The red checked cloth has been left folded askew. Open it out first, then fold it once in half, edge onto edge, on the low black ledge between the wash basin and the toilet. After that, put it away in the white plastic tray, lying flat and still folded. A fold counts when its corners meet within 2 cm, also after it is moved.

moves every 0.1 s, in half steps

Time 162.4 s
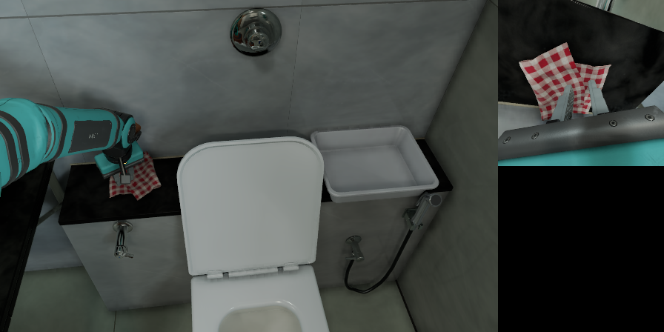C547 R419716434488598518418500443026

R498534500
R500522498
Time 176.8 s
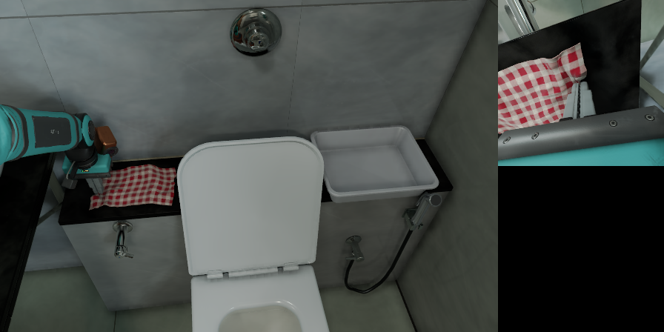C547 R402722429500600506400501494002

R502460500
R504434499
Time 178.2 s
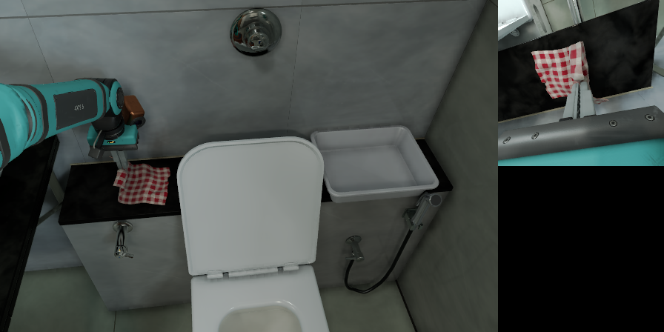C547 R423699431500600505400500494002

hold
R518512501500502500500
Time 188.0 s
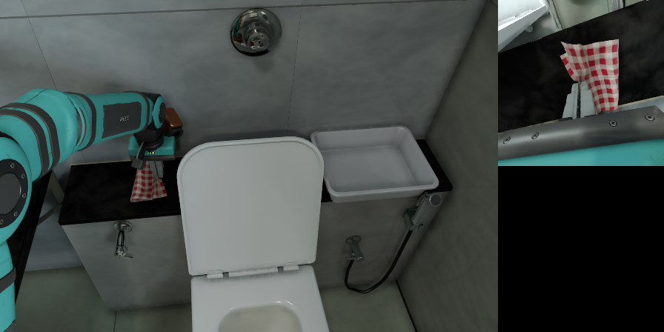C547 R444708433500600505400500495002

R495408493
R495386491
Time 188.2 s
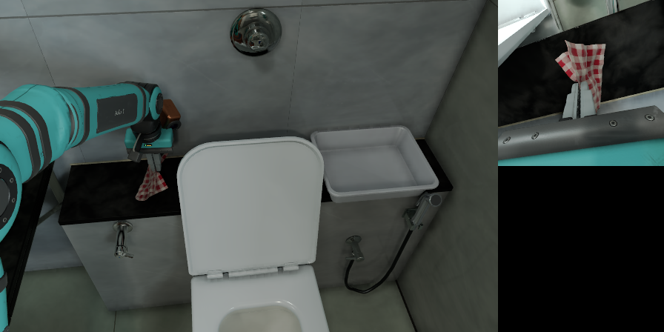C547 R444700433500600505400500495002

R496372488
R500366486
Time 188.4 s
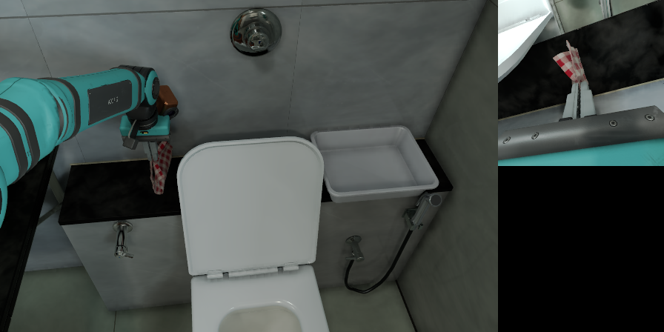C547 R443688432500600505400500495002

R505366483
R513366482500498500500
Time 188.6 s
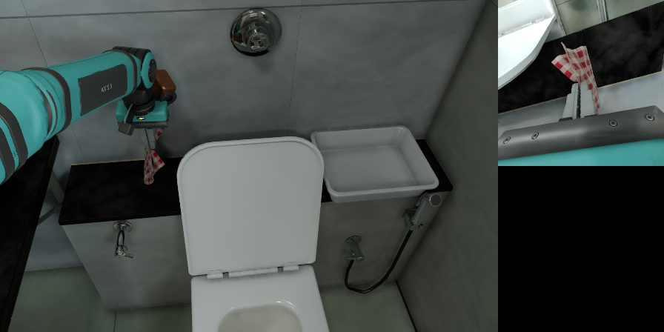C547 R444676430500600505400500495002

R519368479
R527370480500496500500
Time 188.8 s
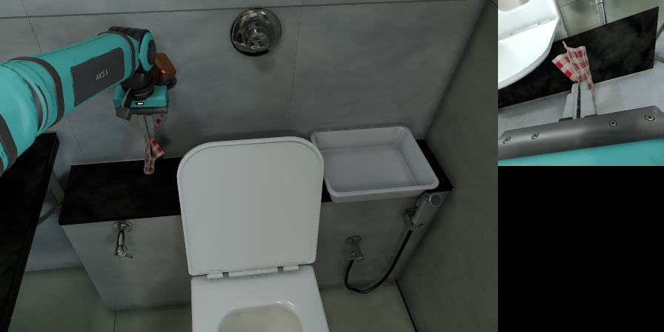C547 R446665429500600506400500494002

R539374480
R554380484502496500500
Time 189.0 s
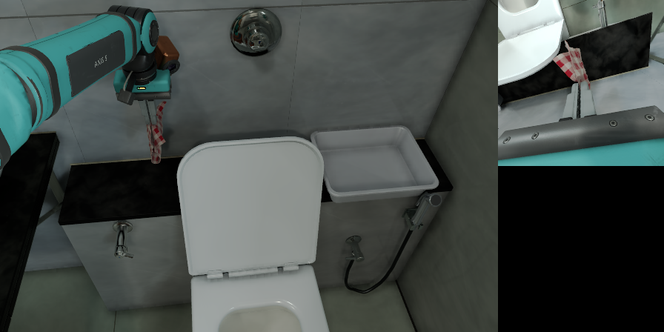C547 R450654427499600506400500493002

R575396488
R596416493502496500500
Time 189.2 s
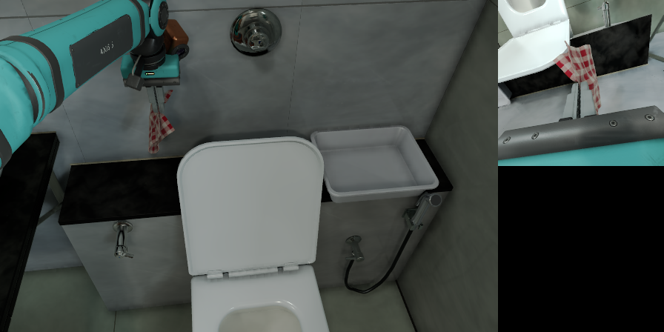C547 R457645426499600507400500492002

R613442501
R624464505
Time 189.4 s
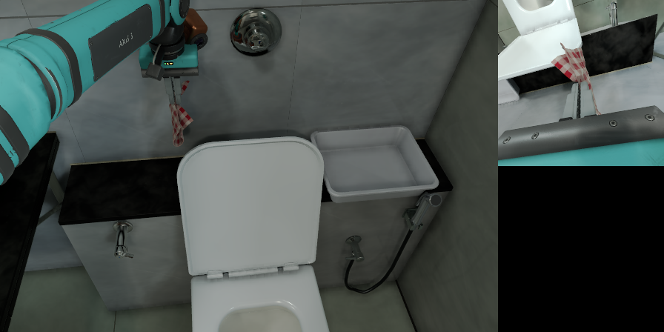C547 R467640427499600507400500491002

R629482511500498498500
R631490512500496498500
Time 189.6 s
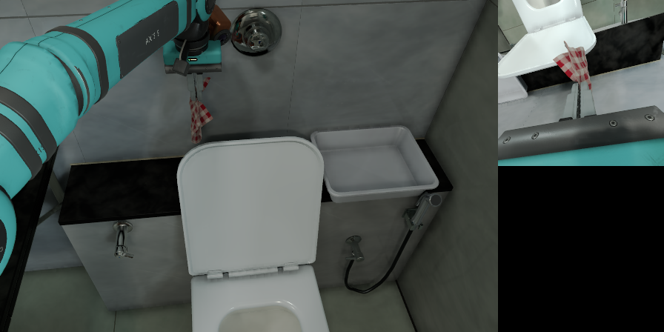C547 R479639428499600506400500491002

R631492512
R631494512
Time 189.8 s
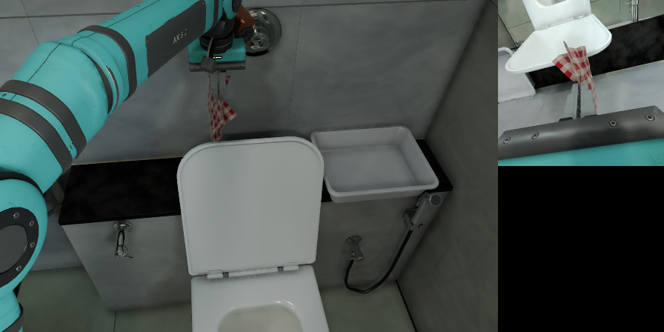C547 R491638429499600506401500490002

R629496513502498500500
R629498513
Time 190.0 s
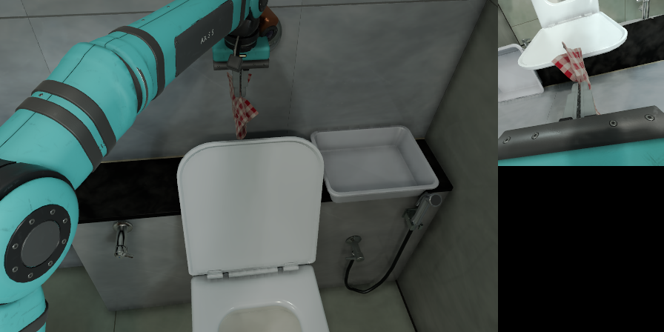C547 R502638430499600507401500489002

R632500514
R631500512
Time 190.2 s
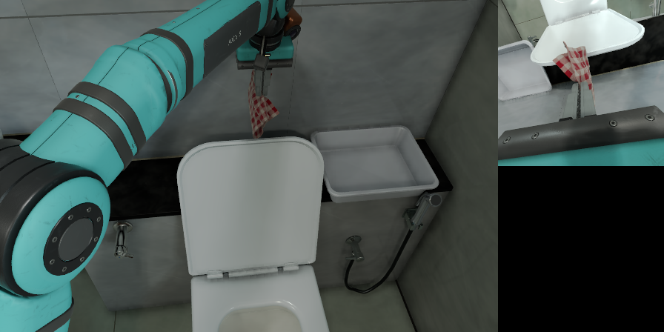C547 R514639432499600507401500489002

R632502514
R631504512
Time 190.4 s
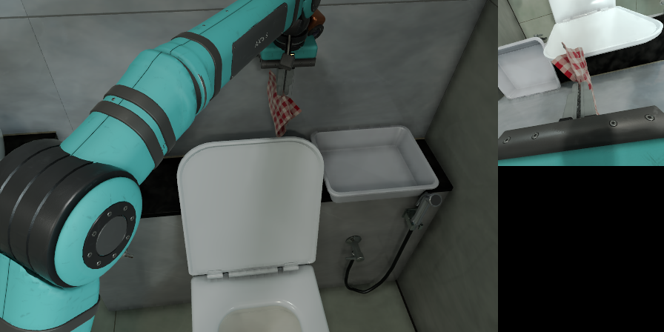C547 R526639433499600507401500489002

R631504512
R631506512
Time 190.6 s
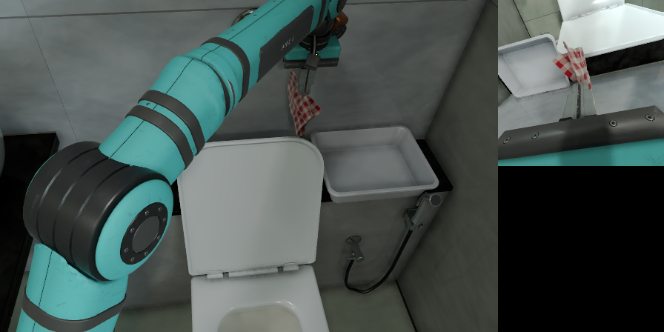C547 R538640435499600507401500489002

R628514515
R626526515
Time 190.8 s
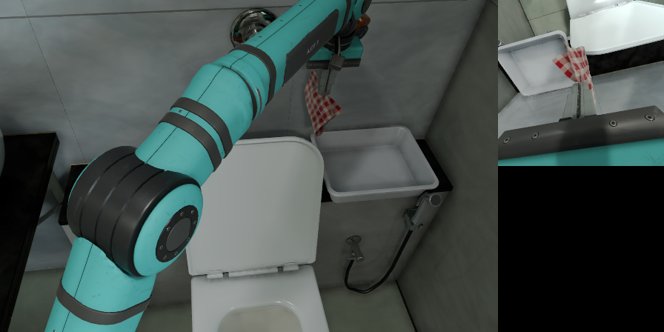C547 R549641436499600507401500489002

R616546519
R606566518
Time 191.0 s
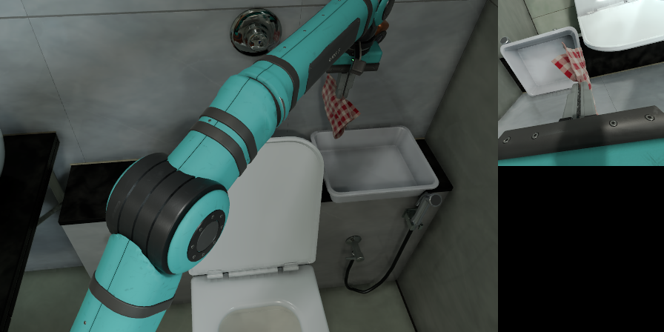C547 R558644437499600507401500489002

R590586521
R576600521
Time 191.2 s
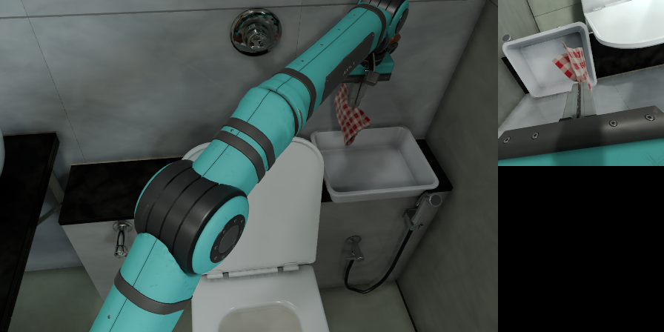C547 R568654440499600507401500489002

R564608523
R558608521
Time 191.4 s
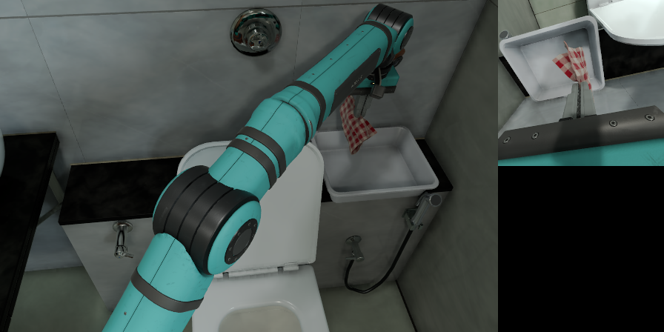C547 R574664442499600507401500489002

R549596519
R541578514
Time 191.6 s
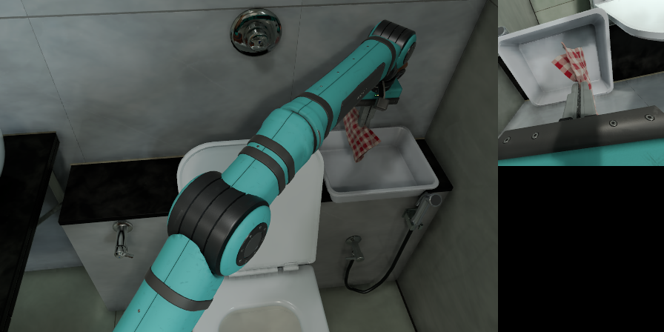C547 R578673444499600507401500489002

R523548507
R510518502
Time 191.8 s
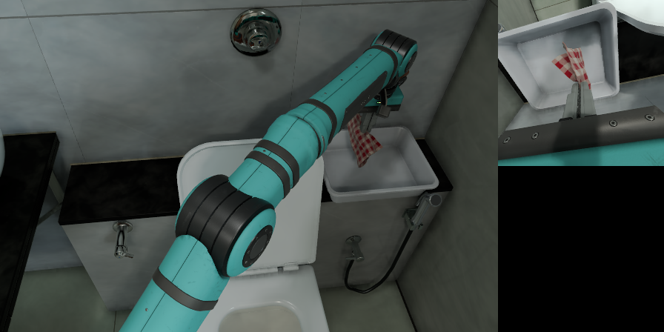C547 R581678445499600507401500489002

hold
R500496498
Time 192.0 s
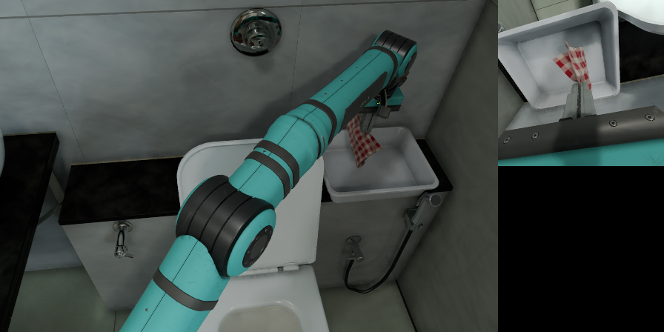C547 R581677445499600507401500489002

hold
hold
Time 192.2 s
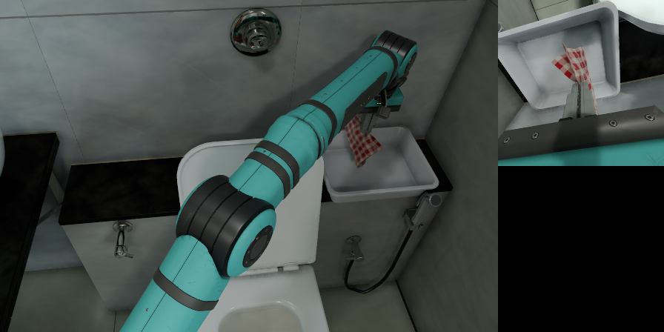C547 R581678445499600507401500489002

R502514498
R504536497500498498500
